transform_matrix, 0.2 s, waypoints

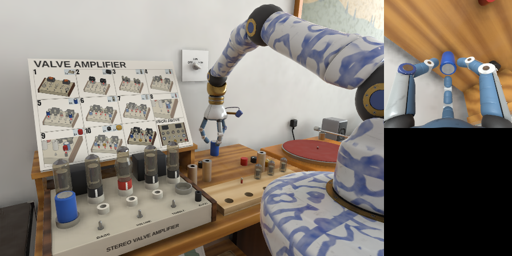R 677 -84 862, 1 0 -100, -27 96 0, 43, tips 0 -29 146, 26 14 147, -25 15 146. Base. Camera -84 456 1151, 84 -48 -25, -49 -87 1
matrix: -0.963 -0.269 0.006 0.677 -0.269 0.963 -0.001 -0.084 -0.005 -0.002 -1.000 0.862; gripper: 0.043; thumb: 0.000 -0.029 0.146; index: 0.026 0.014 0.147; middle: -0.025 0.015 0.146
base: 0.000 0.000 0.000

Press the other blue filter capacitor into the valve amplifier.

matrix: -0.963 -0.269 0.008 0.677 -0.269 0.963 -0.001 -0.084 -0.007 -0.003 -1.000 0.854; gripper: 0.038; thumb: 0.000 -0.026 0.146; index: 0.022 0.013 0.147; middle: -0.022 0.013 0.146
